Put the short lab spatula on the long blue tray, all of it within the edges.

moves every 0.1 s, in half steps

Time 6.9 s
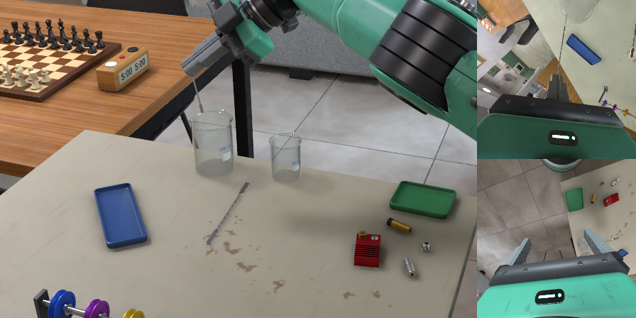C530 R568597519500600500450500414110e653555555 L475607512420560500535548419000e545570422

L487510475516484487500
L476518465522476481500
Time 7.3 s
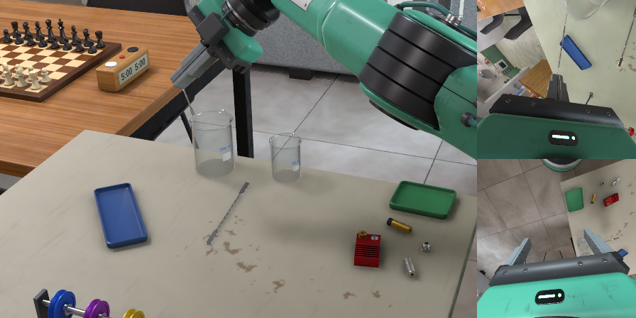C530 R568597518500600500450500414110e653555555 L471611507427568498551553432000e542574419

L468524454530466472500
L468524454530464472500
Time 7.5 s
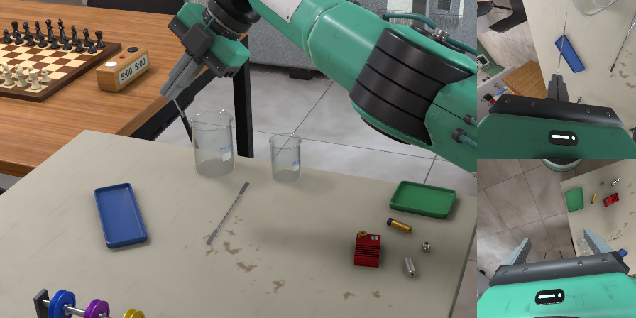C530 R568597519500600500450500414110e653555555 L467614502437577498567553449000e539577417

L466524455530464472500e484526488
L467524456532466471500
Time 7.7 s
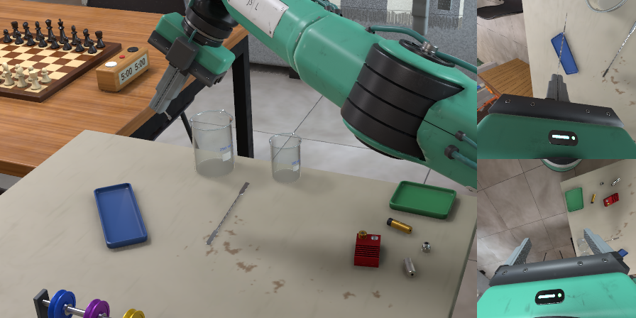C530 R568597518500600500450500414110e653555555 L463617497446584499579551465000e537579415

L470524457530466472500
L471534459529466473500
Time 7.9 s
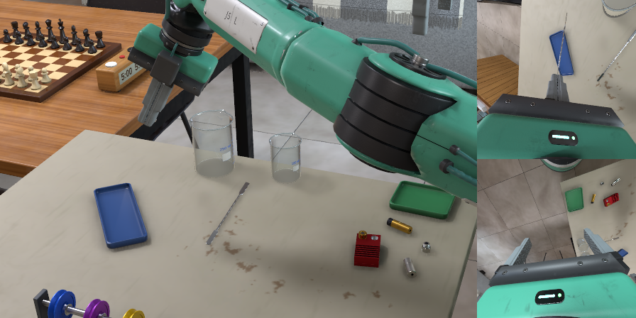C530 R568597518500600500450500414110e653555555 L460620492455589503587545482000e535582412

L473546462528468476500
L474562464526470477500
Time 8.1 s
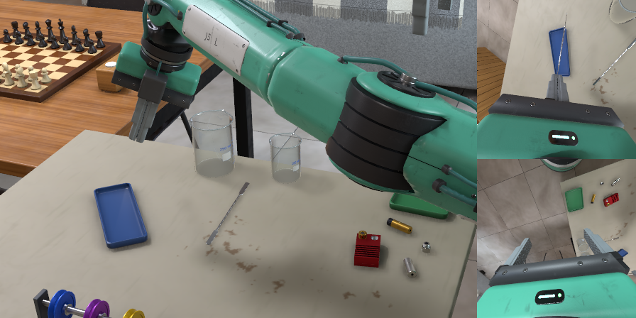C530 R568597518500600500450500414110e653555555 L456625488463593508593537497000e532586409

L476576468524474478500
L478584473522476481500
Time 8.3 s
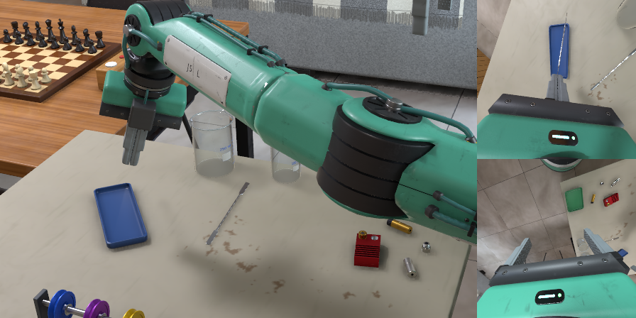C530 R568597518500600500450500414110e653555555 L453633485470594513595529510000e529591406

L482582476518478483500e486550483
L487570480516482487500e489540488
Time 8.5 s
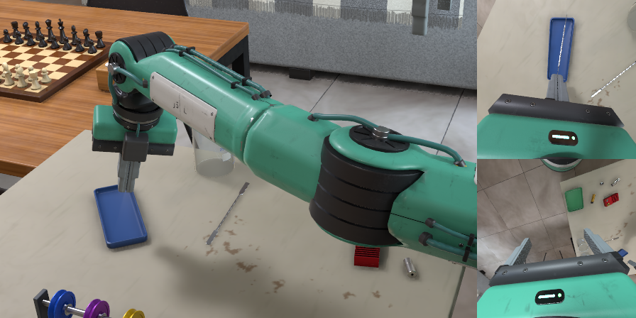C530 R568597518500600500450500414110e653556555 L451643483475595518596521520000e527596403

L490550482513486491500
L497526490
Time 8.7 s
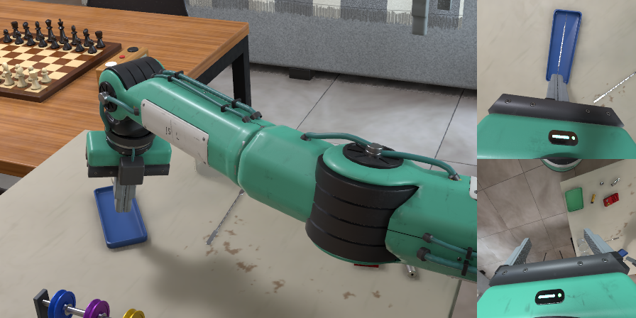C530 R568597518500600500450500414110e653556555 L450648481477595520595518525000e526599401

hold
L504498500500500500500
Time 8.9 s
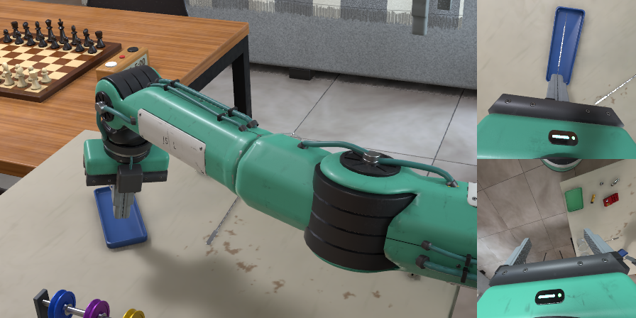C530 R568597518500600500450500414110e653555555 L449650481478595522595516527000e526600400

hold
hold
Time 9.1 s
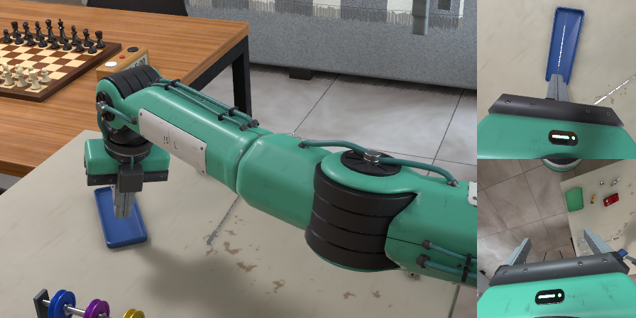C530 R568597518500600500450500414110e653555555 L449650481478595522595516527000e526600400

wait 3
L504496500
hold
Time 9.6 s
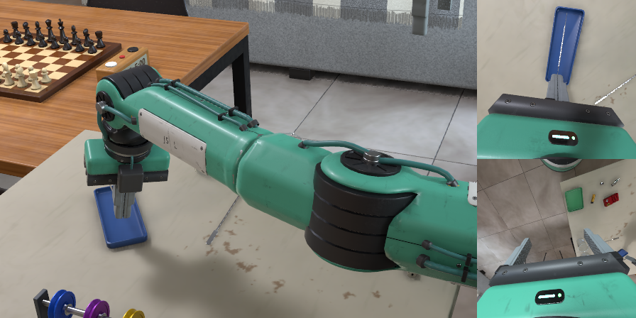C530 R568597518500600500450500414110e653556555 L449650481478595522595516527000e526600400

hold
L504498498
hold
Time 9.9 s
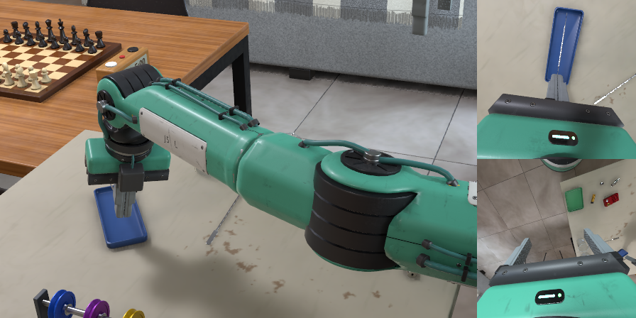C530 R568597518500600500450500414110e653556555 L450650481478595522595516527000e526600400

L503500496
L501508497
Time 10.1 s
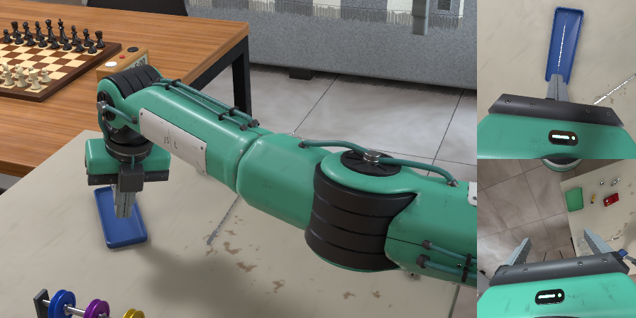C530 R568597518500600500450500414110e653556555 L450650481478595522595516527000e526600400

L502518499500502500500
L502524499
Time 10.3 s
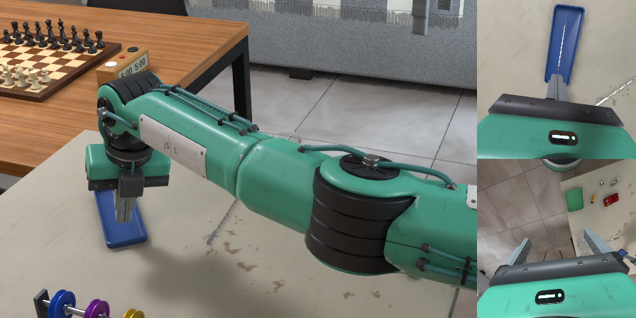C530 R568597518500600500450500414110e653556555 L449652481478595522595516527000e526601400

L502524499500502500500
L502522499
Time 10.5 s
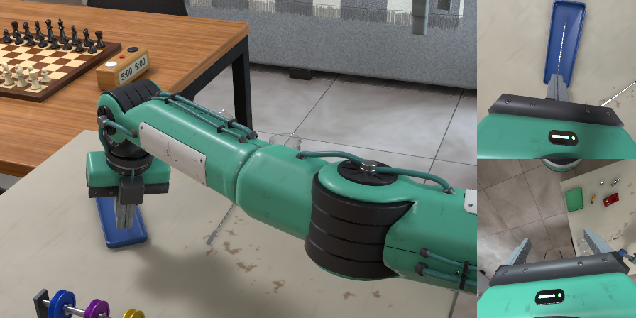C530 R568597518500600500450500414110e653556555 L449655481478595522595516526000e525603401

L502518499
L504514498
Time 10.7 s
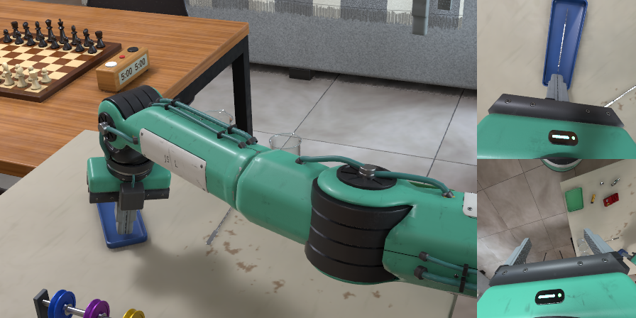C530 R568597518500600500450500414110e653556555 L449657481478595522595516526000e525604401

L504508498
L504504498
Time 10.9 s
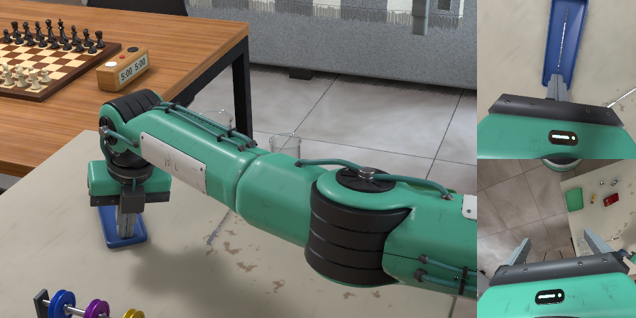C530 R568597518500600500450500414110e653556555 L449658481478595522595516526000e525605400

hold
hold
hold
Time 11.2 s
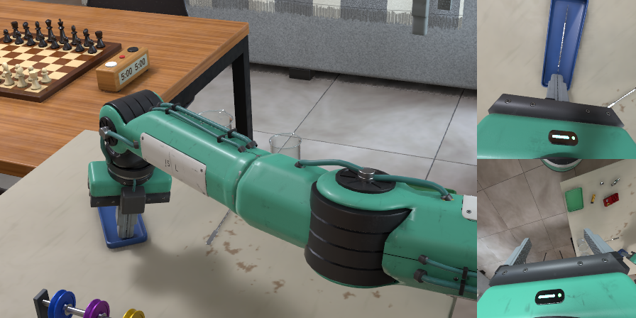C530 R568597518500600500450500414110e653556555 L449659481478595522595516526000e525605400

L502498499500500500514
hold
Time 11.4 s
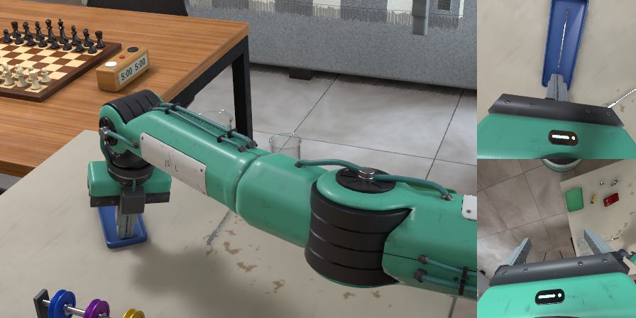C530 R568597518500600500450500414110e653556555 L449659481478595522595516526001e525605401

hold
L503496496
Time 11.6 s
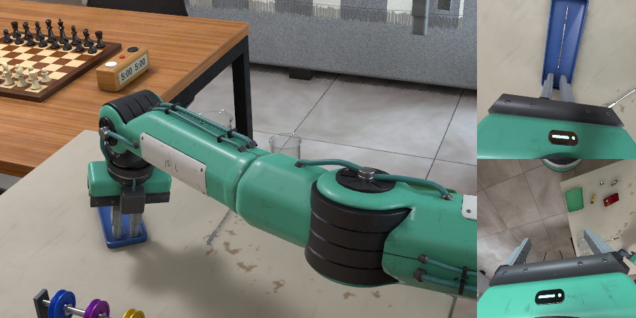C530 R568597518500600500450500414110e653556555 L449659481479595522595516526014e525605401

L503490496
L503482496
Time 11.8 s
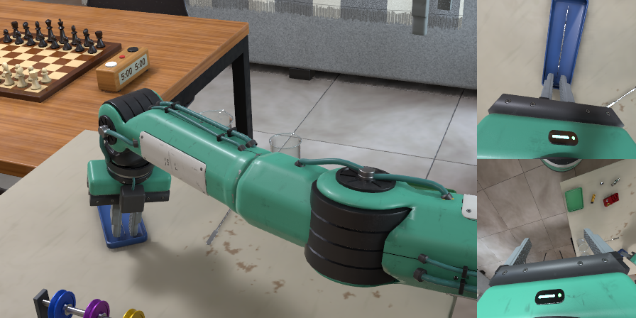C530 R568597518500600500450500414110e653556555 L449658481478595522595516526014e525605401

L505466497
L507448496
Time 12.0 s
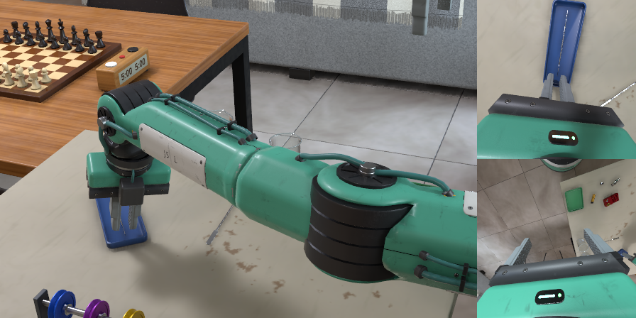C530 R568597518500600500450500414110e653556555 L449654481478595522595516526014e525603400

L509432491500500500536
L516422482e500458488
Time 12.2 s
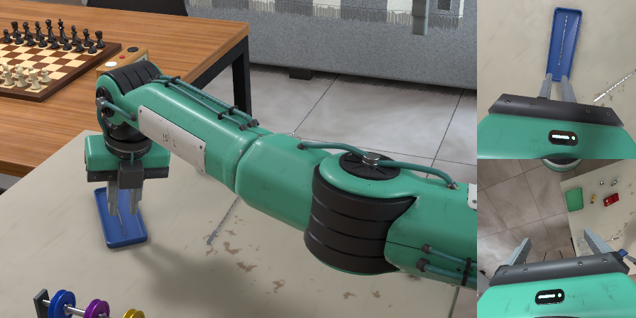C530 R568597518500600500450500414110e653556555 L450646480478595522595516526030e525600399

L523418476e497452474
L529418470e496456463
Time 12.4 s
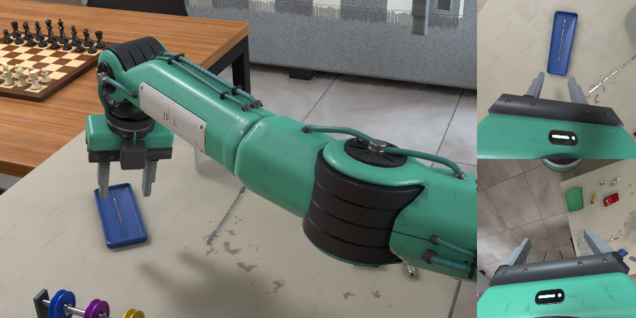C530 R568597518500600500450500414110e653555555 L453637477478595522595516526050e525594395

L528430471e499466464
L521446475e499476478
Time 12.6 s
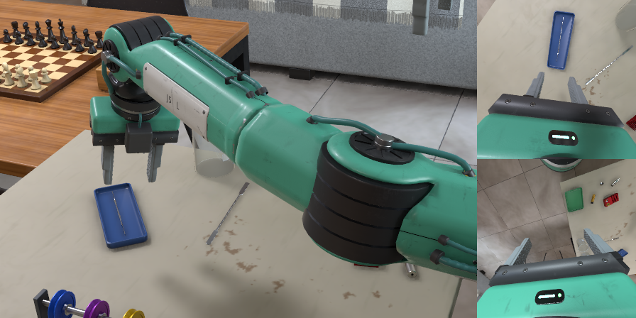C530 R568597518500600500450500414110e653555555 L456630474478595522595516526050e525590390

L515466485e501486490
L510484493
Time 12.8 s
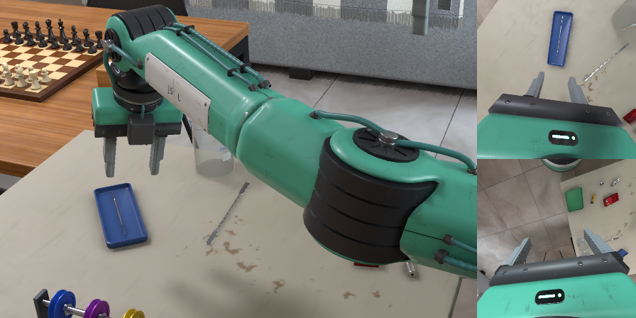C530 R568597518500600500450500414110e653556555 L457628473478595522595516526050e525588387

hold
hold
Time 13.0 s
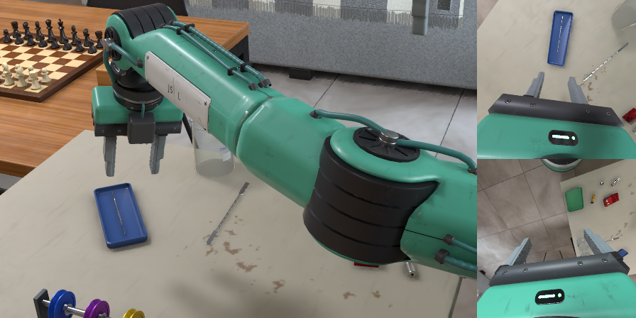C530 R568597518500600500450500414110e653556555 L457627473478595522595516526050e525587387

hold
hold
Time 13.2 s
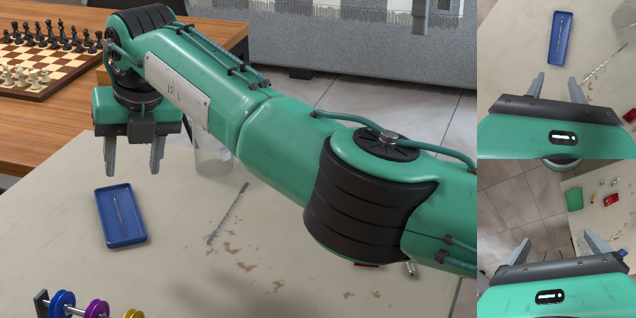C530 R568597518500600500450500414110e653556555 L457627473479595522595516526050e525587387

hold
hold
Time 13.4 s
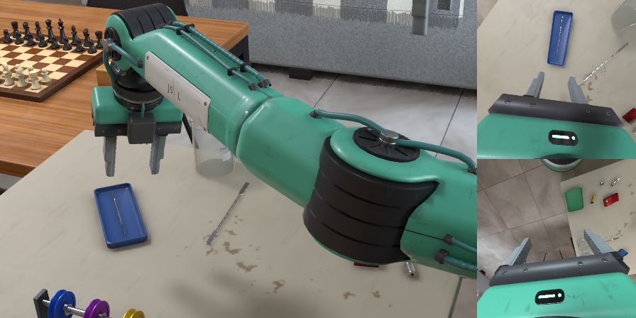C530 R568597518500600500450500414110e653556555 L457627473479595522595516526050e525587387

hold
hold
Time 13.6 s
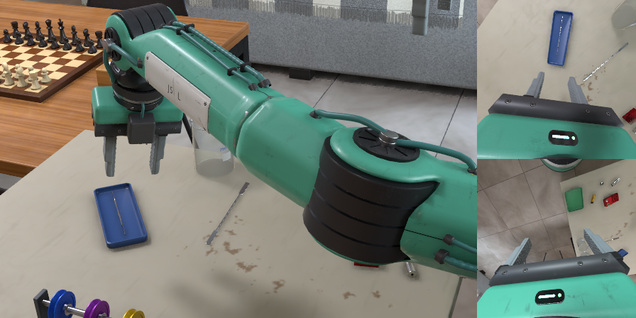C530 R568597518500600500450500414110e653556555 L457627473479595522595516526050e525587387

hold
hold
hold
hold
hold
hold
hold
hold
L502498499
done
